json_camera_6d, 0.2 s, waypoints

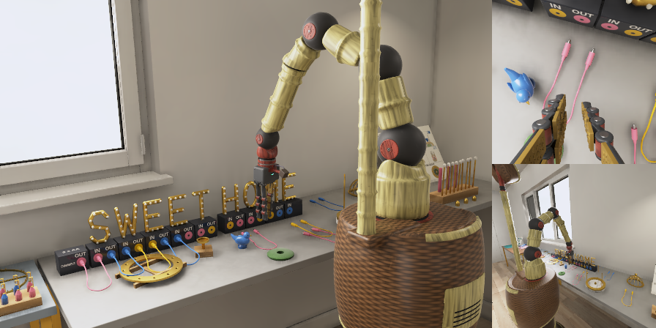R 70 177 1738, -2 97 26, 66 -18 73, 23. Base. Camera 671, -3 -97 -22
{"arm": {"position": [0.070, 0.177, 1.738], "rotation": [-0.754, -0.180, 0.631, 0.656, -0.183, 0.732], "gripper": 0.023}, "base": [0.000, 0.000, 0.000]}

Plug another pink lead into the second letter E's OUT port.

{"arm": {"position": [0.134, 0.171, 1.751], "rotation": [-0.788, -0.160, 0.594, 0.616, -0.198, 0.763], "gripper": 0.023}, "base": [0.000, 0.000, 0.000]}
